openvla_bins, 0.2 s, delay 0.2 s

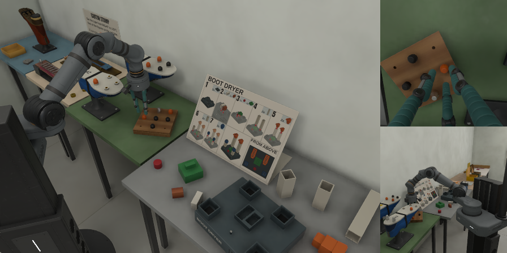R -230 -84 1521, 4 76 64, -99 9 -5, 35. Base. Camera 992, -4 -76 -65

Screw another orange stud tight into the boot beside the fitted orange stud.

128 128 128 128 128 128 69 128 128 128
